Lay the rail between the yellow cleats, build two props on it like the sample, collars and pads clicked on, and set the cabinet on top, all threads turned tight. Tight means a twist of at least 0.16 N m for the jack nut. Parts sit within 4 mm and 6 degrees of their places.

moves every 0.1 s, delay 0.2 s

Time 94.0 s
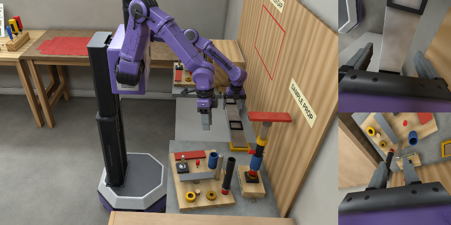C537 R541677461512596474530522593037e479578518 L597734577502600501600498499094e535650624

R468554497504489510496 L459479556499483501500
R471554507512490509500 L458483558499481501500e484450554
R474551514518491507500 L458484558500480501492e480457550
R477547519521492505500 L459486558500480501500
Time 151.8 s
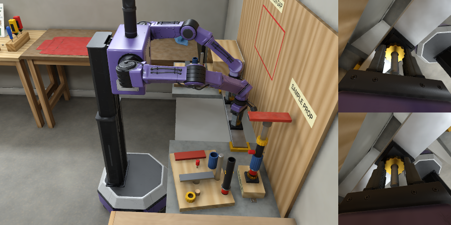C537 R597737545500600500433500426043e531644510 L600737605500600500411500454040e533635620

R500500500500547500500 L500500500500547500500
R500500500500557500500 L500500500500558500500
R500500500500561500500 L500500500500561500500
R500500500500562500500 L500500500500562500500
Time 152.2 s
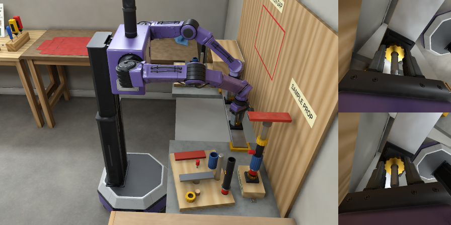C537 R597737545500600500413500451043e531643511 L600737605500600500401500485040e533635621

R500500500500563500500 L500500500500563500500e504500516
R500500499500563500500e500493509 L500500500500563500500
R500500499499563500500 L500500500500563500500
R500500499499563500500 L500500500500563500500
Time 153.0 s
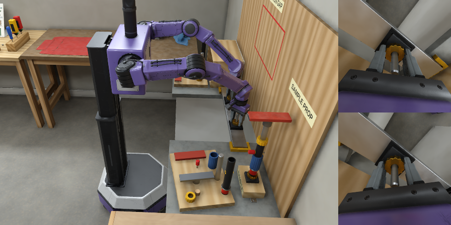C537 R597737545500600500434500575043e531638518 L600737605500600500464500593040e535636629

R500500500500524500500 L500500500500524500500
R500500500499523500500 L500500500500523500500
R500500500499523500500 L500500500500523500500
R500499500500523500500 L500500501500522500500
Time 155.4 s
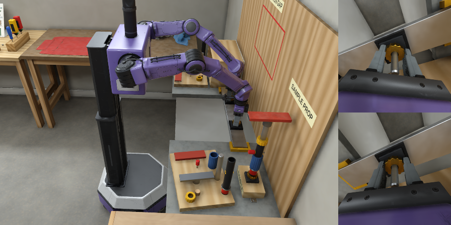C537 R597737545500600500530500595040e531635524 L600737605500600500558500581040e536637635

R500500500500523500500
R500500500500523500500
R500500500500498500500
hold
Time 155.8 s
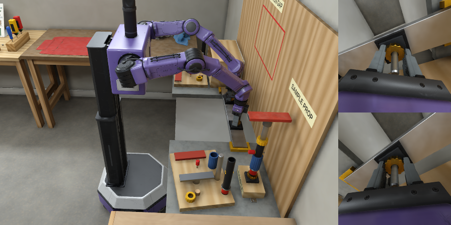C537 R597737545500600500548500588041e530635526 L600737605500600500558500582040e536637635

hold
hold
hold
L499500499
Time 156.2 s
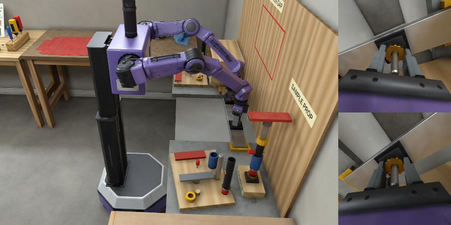C537 R597737545500600500544500590040e530635526 L600737605500600500558500582040e536637635

R500500499
L498500499
hold
L499500500
hold
L500500500
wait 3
R500500500500501500517 L500500500500500500517
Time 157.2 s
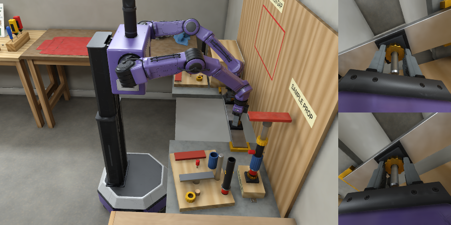C537 R597737545500600500544500590040e530635526 L600737605500600500558500582040e536637635

hold
hold
hold
R500497500 L500497500
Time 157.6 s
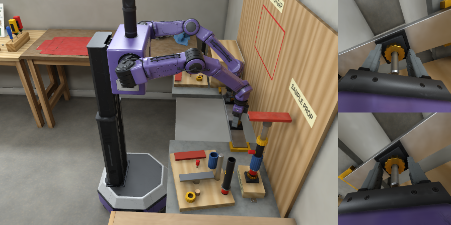C537 R597737545500600500545500589057e530635526 L600738605500600500558500582057e536637635

R500492500 L499493500
R500483500 L499484500
R499473500 L499474500
R499464500 L500464500
R499458500 L500458500
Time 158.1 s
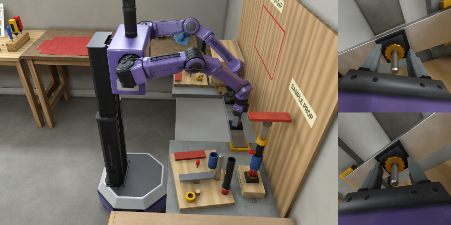C537 R597735545500600500545500589057e530634525 L600736605500600500558500582057e536636635

R498455496 L499455503
R496453488 L498453507
R491454476 L495452517
R483456463 L491451530
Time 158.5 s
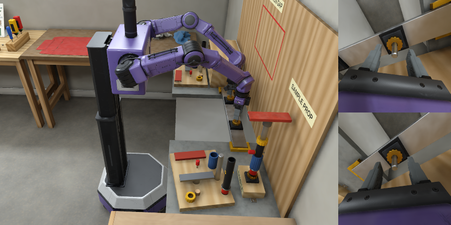C537 R597723545500600500545500589057e528625525 L600724605500600500558500582057e534627637

R476460452500499500500 L487452542
R471463446500497500500e472459460 L484456552
R468467443500495501497 L483460557500499500497
R467470441500494501500 L482465561500498501500e474472544
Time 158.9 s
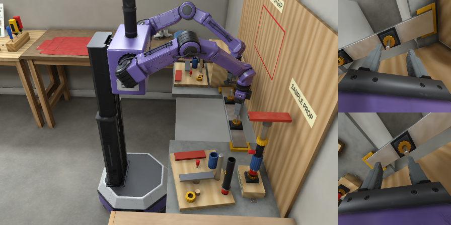C537 R593709535501600500545500589057e522612518 L598708613501600500558500582057e530615644

R466473440500494501500 L481468562500496501500e472476544
R466474439500493501500 L481471564500493501500
R466475439500493501500 L480473565500490501500
R466476438499492500500 L480475566501488501500
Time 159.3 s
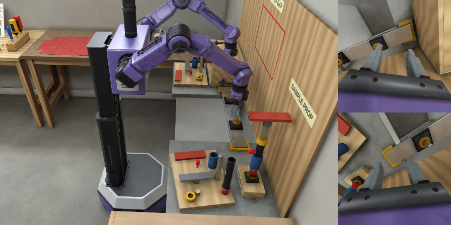C537 R582697514501600501539499592054e508598501 L592695634501600500555500583054e519603661

R467477437499492500497 L480476566501487501497
R467478436499492501500 L480478567501487500500
R469479435500492501500e461497463 L479480568501486500500e469493531
R470480434500492501500e462501464 L479482568500485500500
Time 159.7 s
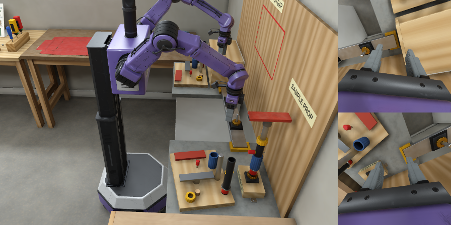C537 R572690497501600500532499595051e499594492 L587687652500600500546500589051e512599669

R473481433499492501497e464505465 L479484568500485501497
R475483431499492501500e468508469 L479485568500485501500
R479484429499493501500 L479488569501486501500
R483487427499494500500 L479492570501486501500
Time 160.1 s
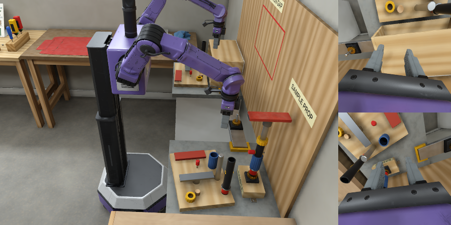C537 R561683474501600500522499598048e483594478 L580680676500600499530501596048e500597681

R492490427499495500500 L478497570501487500500
R502496427499496500500 L478502570501487500500
R513506435499497501497e520529482 L480511564501489500497
R522518449499499501500 L483519555501491501500
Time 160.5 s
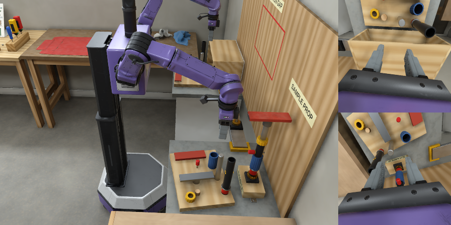C537 R556678451501600500516499599048e479599470 L573678699500600499515500599048e493599688

R523524466 L488524540501494501500
R517523481 L493522524e499512512
R510517491 L496516512500498500500
hold
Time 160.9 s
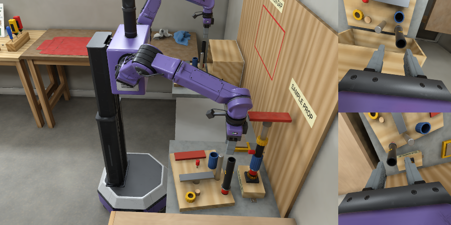C537 R561682436500600501514499599045e486607467 L568682714500600500506500600045e491602692

hold
hold
R500501500
hold
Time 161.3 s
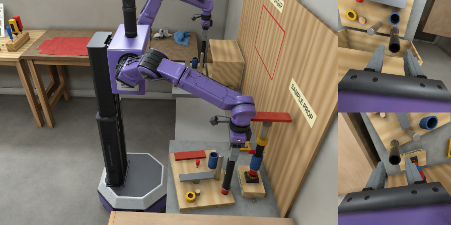C537 R564686434500600500514500599045e490610467 L567686717500600500504500600045e491604695

R500501500 L501501500
R500504500 L501505500
R500511500 L501511500
R501524500 L502524500
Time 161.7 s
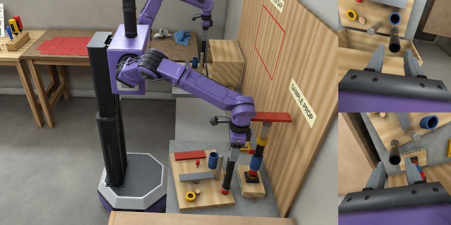C537 R564687434500600500514500599045e490610467 L567687717500600500504500600045e491604695

R501537500 L502536500
R501542500 L502543500
R501541500 L501541500
R500531500 L500531500
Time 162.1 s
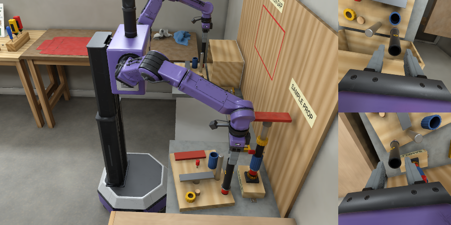C537 R564695434500600500514500599045e492613466 L568694717500600500504500600045e494608696

R499521500 L499521500
R499511500 L499511499
hold
hold
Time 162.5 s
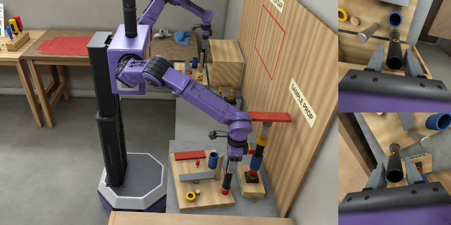C537 R564705434500600500514500599045e494616465 L568704717500600500504500600045e497611697

R500500500500500500460 L500500500500500500460
R500500500500500500460 L500500500500500500460
R500500500500500500463 L500500500500500500469
hold
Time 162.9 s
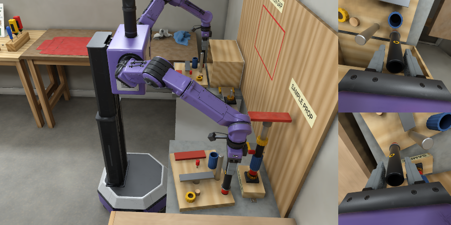C537 R564705434500600500514500599037e494616465 L568705717500600500504500600031e497611697

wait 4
R500501500
hold
hold
R500496500 L500495500
R500491500 L500489500
R500479500e493494499 L500477500e493493499
R500468500 L500467500e490489497
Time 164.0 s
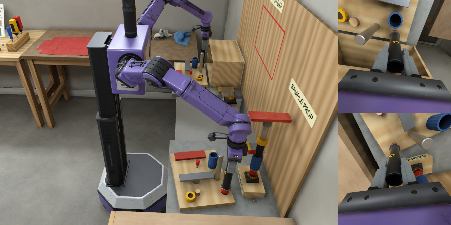C537 R564705434500600500514500599030e494616465 L568705717500600500504500600031e497611696

R499458500 L499456501e488486496
R499451501 L497449500e487483493
R499443502 L496441499e484479491
R498437504 L494435496e482477489
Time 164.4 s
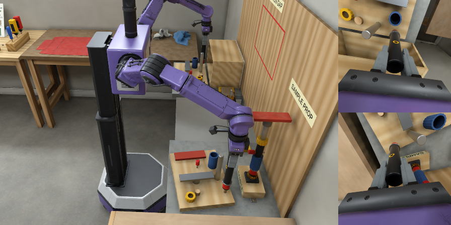C537 R564695434500600500514500599030e492613465 L568694717500600500504500600031e494608696

R496433509500501500500 L493432489e483475485
R495433516 L495432480e485475481
R496439529500502499500 L499438466e490475477
R498448542500502500500 L505445455e495476474
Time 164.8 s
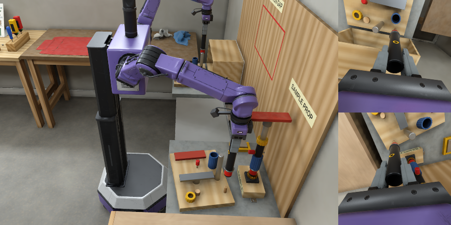C537 R564676436500600500514500599030e488607468 L566674715500600500504500600031e489601693

R503462554500503500500 L511457445e501478472
R508475562500503500500 L516466438e507481470
R513486567500503500500 L520476434e512484469
R517493569500503500500 L522483432e516487468
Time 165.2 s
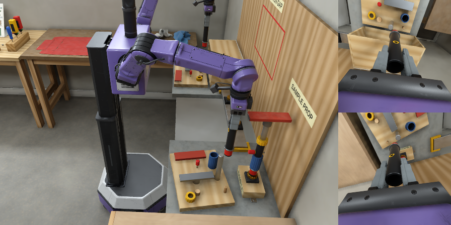C537 R564659452500600499517501598030e484596476 L569656699500600500504500600031e487591682

R519498569501503500500 L523489431e519490468
R521502569501503500500 L524494430e521493467
R522504569501503500500 L525498430e523496467
R523505569500503500500 L525501430e525499466
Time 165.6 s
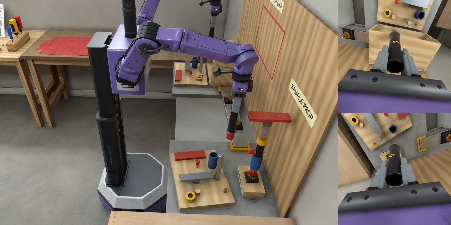C537 R569657471500600499520501598030e486592483 L575652680500600500504500600031e491588675

R524506568500503500500 L526505431e527501466
R525507567500503500500 L525508431e528504465
R525508567501503500500 L525511432e528507464
R526509566501503500500 L525514432e529511463
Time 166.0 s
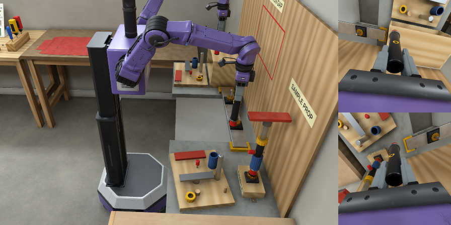C537 R578659495500600499524501597030e495590496 L584652655500600500504500600031e501588661

R525510566500503500500 L525517432e529514463
R525512565 L524520433e529518463
R525515565500502500500 L523524435e529521463
R525518564500502500500 L522528437e528525463
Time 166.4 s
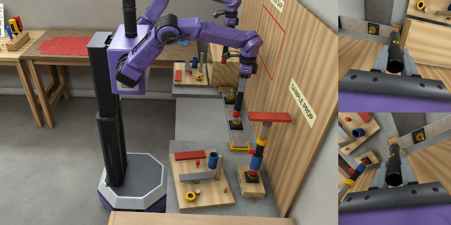C537 R587663516500600499527501596030e504593507 L592657633499600500504500600031e510592649

R524524562501503499500 L520534439e527528465
R522530557 L518539444
R516535545 L513543455
R511537532500501500500 L508542468
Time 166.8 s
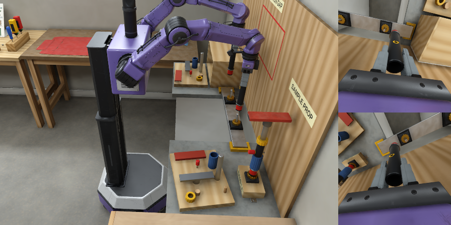C537 R594668534500600500529500596030e512598516 L598666615499600500504500600031e517598640

R505530517 L504534483
R502521508 L501524492
R500511502
L499505500
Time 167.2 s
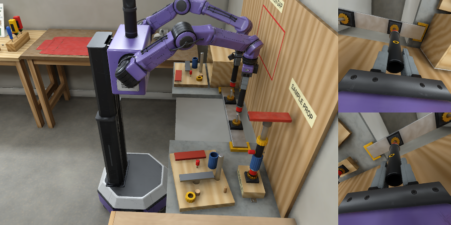C537 R598680545500600500531500595030e518606524 L601680605500600500504500600031e523606632

hold
hold
hold
hold
hold
